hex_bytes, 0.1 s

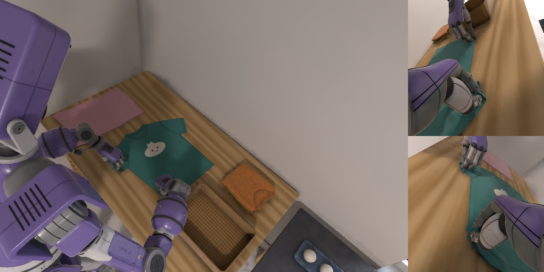R -46 1093 536, 0 100 1, -55 -1 84, 0, tips 17 46 119, 19 61 125, 4 59 124, -12 57 122. L -283 1093 655, 1 100 -1, -98 1 22, 0, tips 17 -45 120, 21 -60 125, 4 -58 124, -12 -56 122. Base. Camera 1888, 10 77 63, 99 -13 0

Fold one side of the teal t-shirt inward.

8038027F8800800800FFF8008008008087EF7FE800800800800800800800800800800800800FFF80080080080480E7FC800800800800800800800800800
